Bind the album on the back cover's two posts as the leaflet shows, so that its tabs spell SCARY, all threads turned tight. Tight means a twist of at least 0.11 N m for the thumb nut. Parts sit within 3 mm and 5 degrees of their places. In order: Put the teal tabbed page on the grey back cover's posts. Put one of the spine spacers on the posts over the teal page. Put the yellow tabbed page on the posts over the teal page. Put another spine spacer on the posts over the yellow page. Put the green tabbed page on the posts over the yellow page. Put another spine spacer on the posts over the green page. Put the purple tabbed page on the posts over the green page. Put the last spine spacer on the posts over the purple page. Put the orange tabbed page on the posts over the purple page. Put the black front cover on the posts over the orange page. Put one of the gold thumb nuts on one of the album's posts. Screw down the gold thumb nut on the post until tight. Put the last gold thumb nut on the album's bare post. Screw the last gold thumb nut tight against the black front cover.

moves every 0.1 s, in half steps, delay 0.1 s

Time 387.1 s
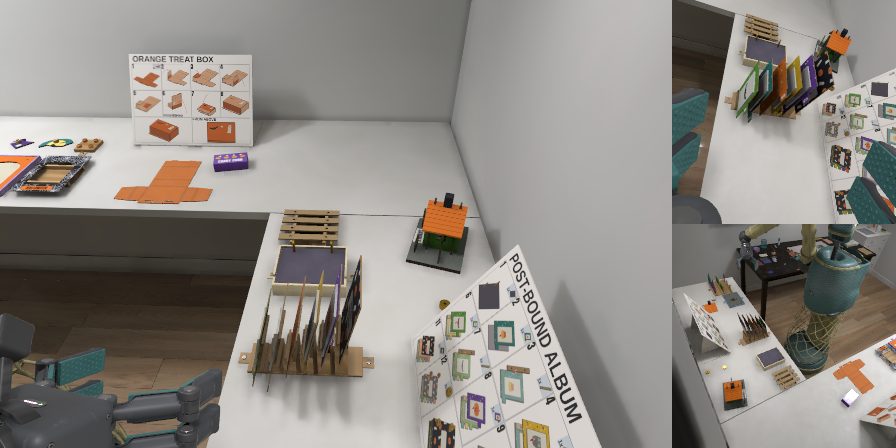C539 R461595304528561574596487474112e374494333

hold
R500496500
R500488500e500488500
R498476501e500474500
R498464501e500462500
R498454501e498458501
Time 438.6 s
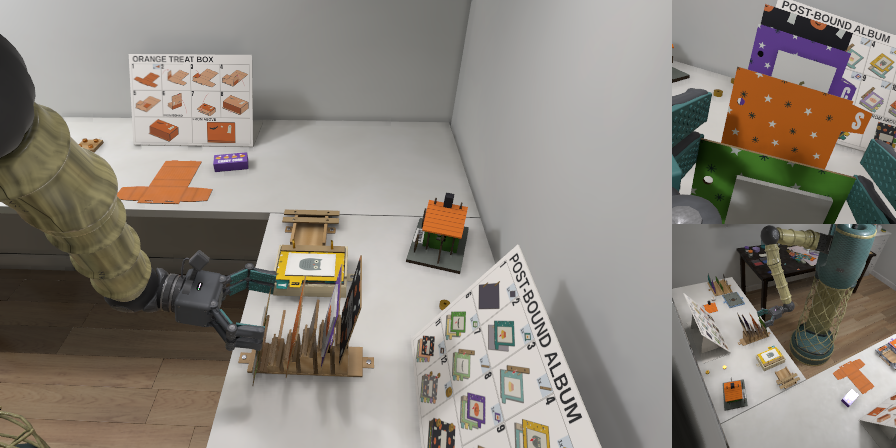C539 R472651375598520495495501400109e432534322

hold
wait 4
R504466502
R511430504
R514402517e480424470
R517398532500502503500e475422480
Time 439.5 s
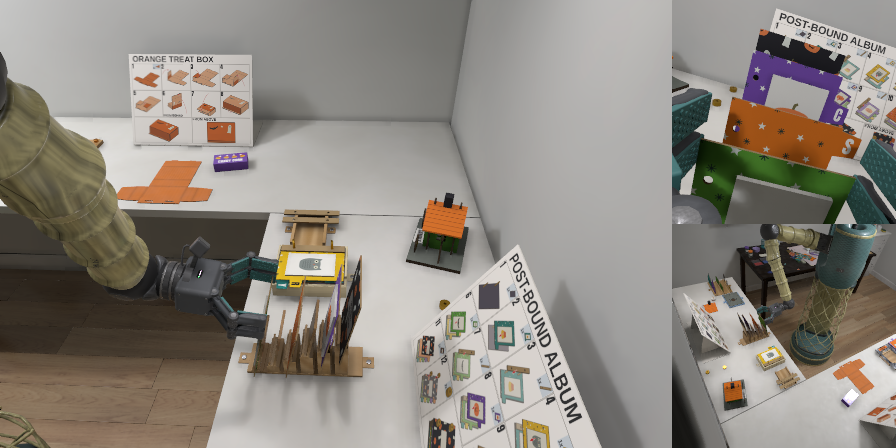C539 R474639376598521495495501400109e430524318

R528426557500504518500e477436488
R538468575500506537500
R541504578499506551500
R540528574500504555500
R540536571503502558500
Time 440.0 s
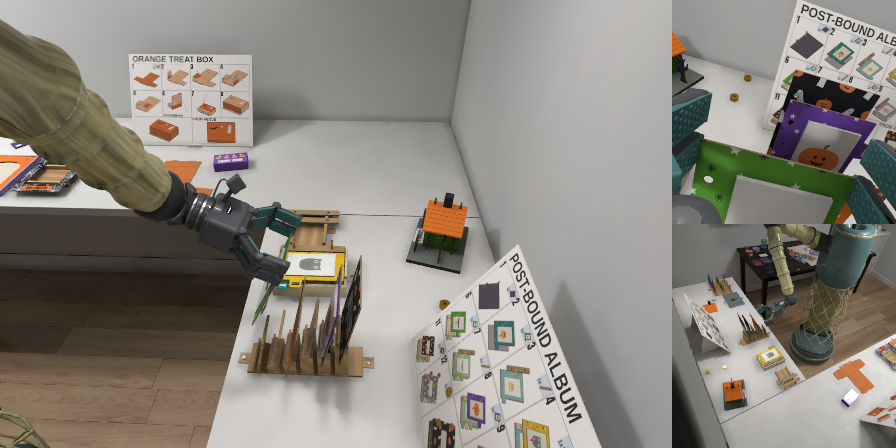C539 R484632393585551490490498401109e426515317

R543538571504500560500
R547540573506500559500
R549542572507498557500
R549548572508496559500
R546554569507496557500
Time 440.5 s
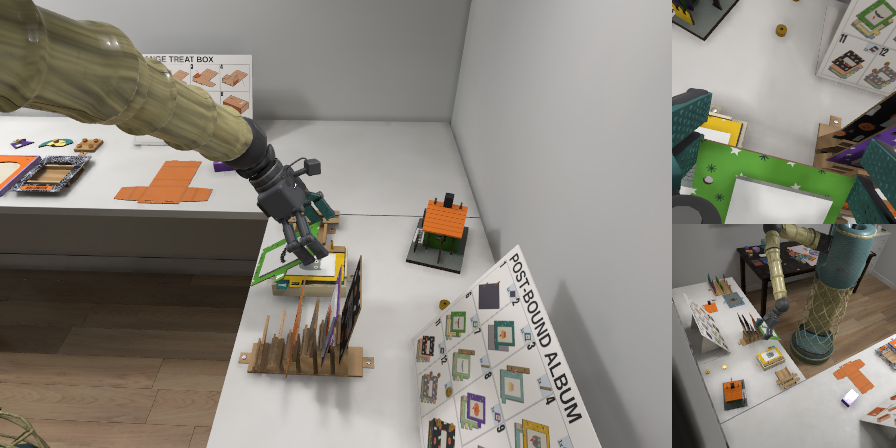C539 R496643413546588494492497400109e430526324

R539558564506498553500
R534560561506498547500
R528566557507498542500
R524572553504498536500
R516574539502500524500
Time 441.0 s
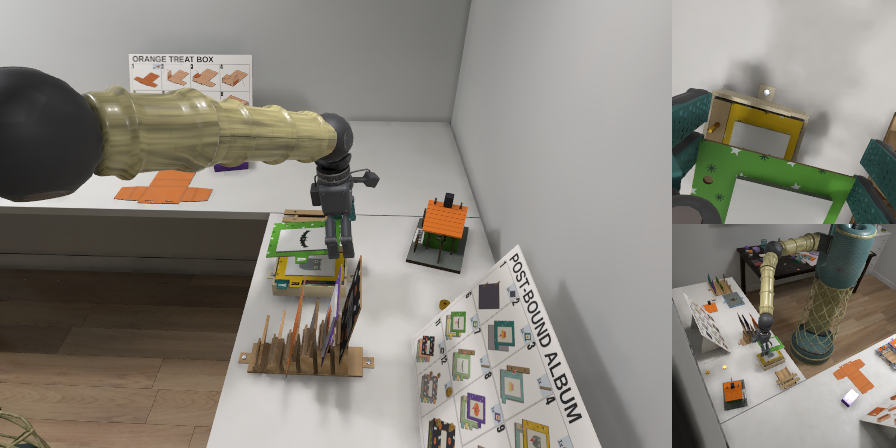C539 R506659429505600500495500400109e433558342

R505570524502500511500
R499554508
R497536503
R499520498
hold
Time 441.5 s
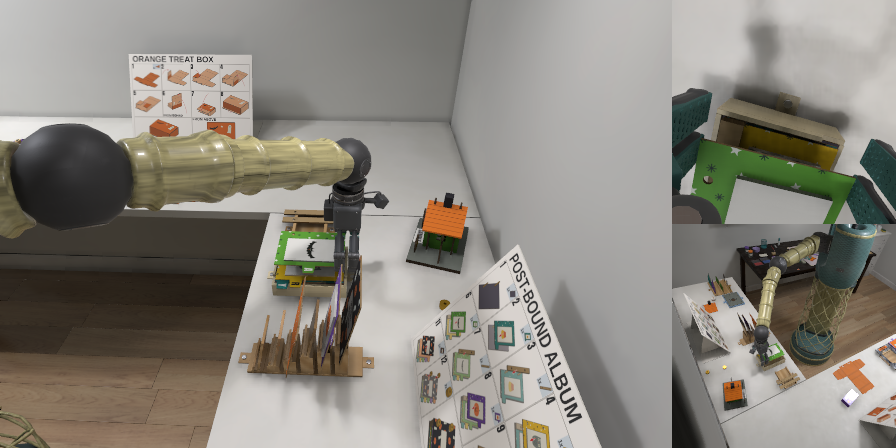C539 R507672433500600501494501400109e430571350

hold
hold
hold
R497502500
R497506500497500500500
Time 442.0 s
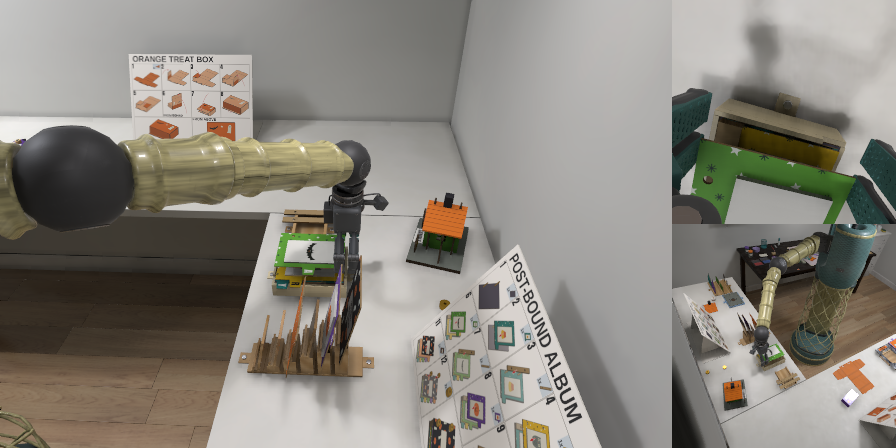C539 R507672433500600501494501400109e430571350

R497510500
R498508501499500498500
R498506501
R498506501
R498508501
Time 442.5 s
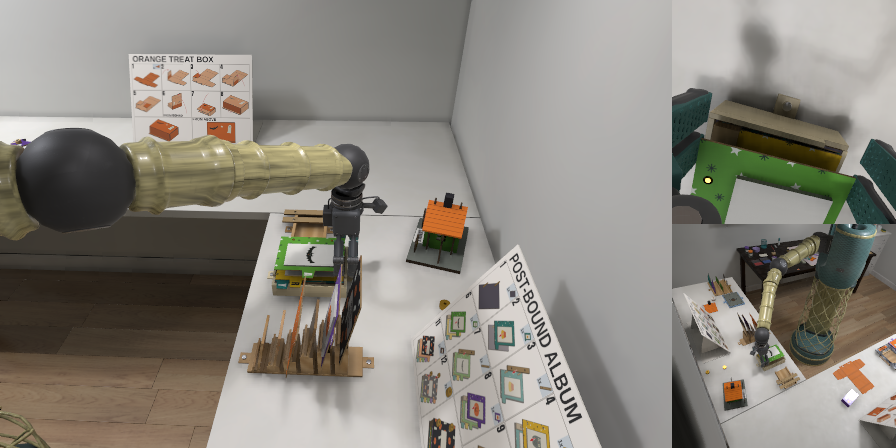C539 R506675433500600499494499400109e430572351

R498508501
R500506500
hold
R497502500
R497502500
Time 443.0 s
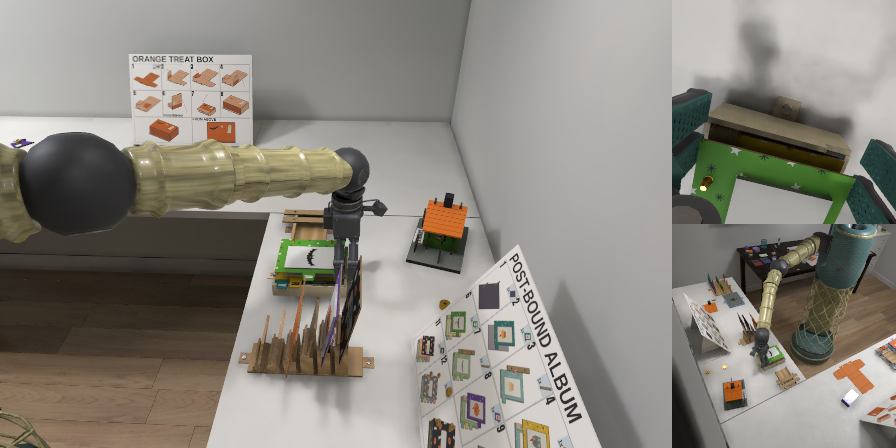C539 R506676433500600500494500400109e430573352

R498506501
R500508500
R498510501
R500510500
hold
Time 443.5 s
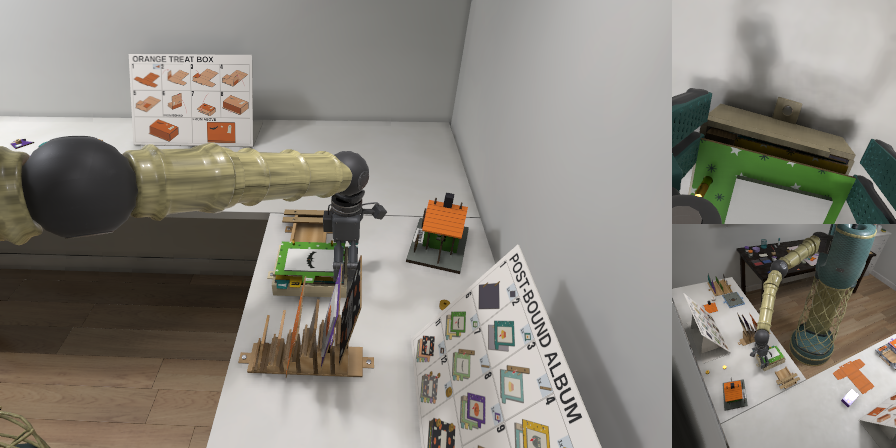C539 R506679433500600499495499400109e429575353

R500502500
hold
hold
R499498498500500500510
hold
hold
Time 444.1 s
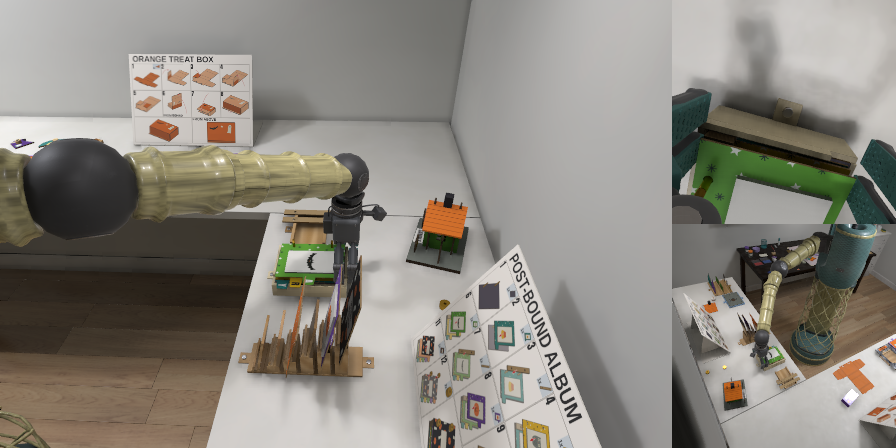C539 R506679432500600500494500400112e429575352

hold
R500464503500500500460
R497432508499500498460
R487422540498500489460
R473440576497500481460
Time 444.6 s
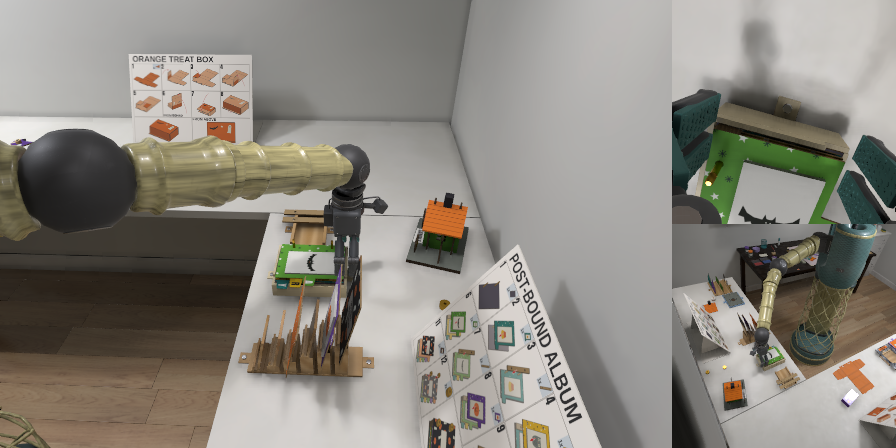C539 R506670434502600499494499400075e430567352

R462466606496500474460
R456494614495500470468
R450508614498500464500
R445516608500500460500
R446524597501498462500
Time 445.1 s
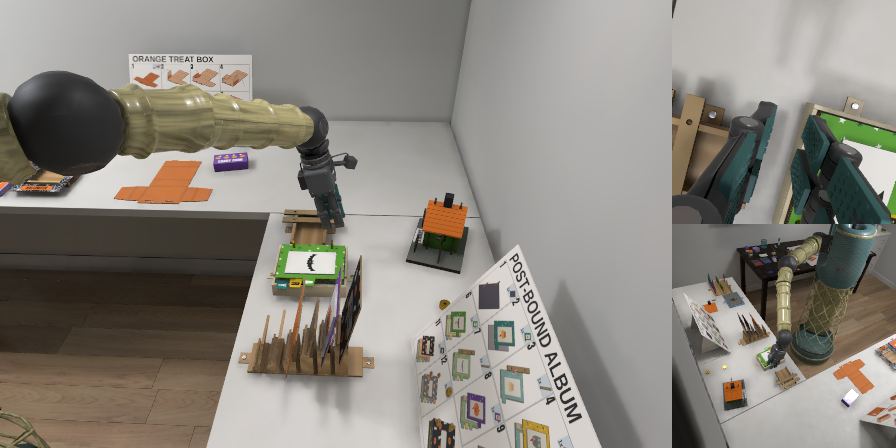C539 R496665462528596497494498400024e421561372

R448532587502498469500
R463540564502498477500
R477544544501500483500
R491538523
R496528511
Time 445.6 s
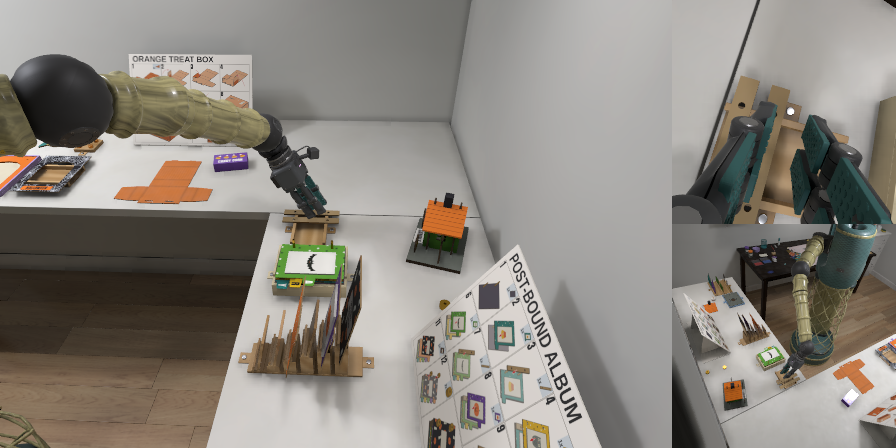C539 R486675480549587497494500400024e411567388

R498512504502498499500
hold
hold
hold
hold
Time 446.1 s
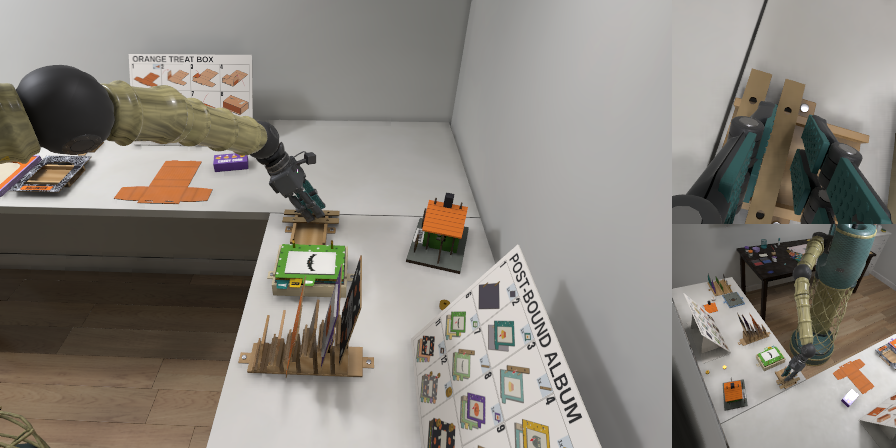C539 R486678481550587498495501400024e411568388

R500500500
R502500499
hold
hold
R500500500
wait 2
R500502500
R500506500
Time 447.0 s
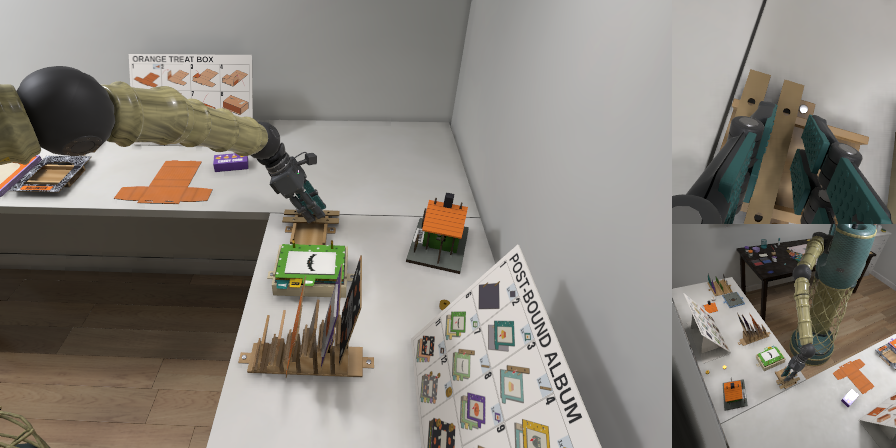C539 R486678480550587498495501400024e411568388

R498510501
R498510501
R500510500
R502508499
R500500500
